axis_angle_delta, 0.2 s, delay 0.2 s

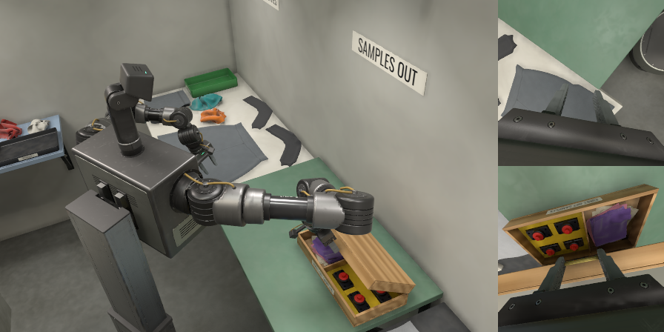R 416 -438 197, 36 -21 -91, 50 86 0, 60. L 543 242 162, 27 -14 -95, -94 18 -30, 46. Base. Camera -519 -956 1376, 58 53 -61, 61 -78 -9

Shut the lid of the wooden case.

right position: -1.5 0.8 -2.4; rotation: -1.00 -0.04 0.00 0.7; gripper: 5.7
left position: 0.0 0.0 0.0
base: 0.0 0.0 0.0
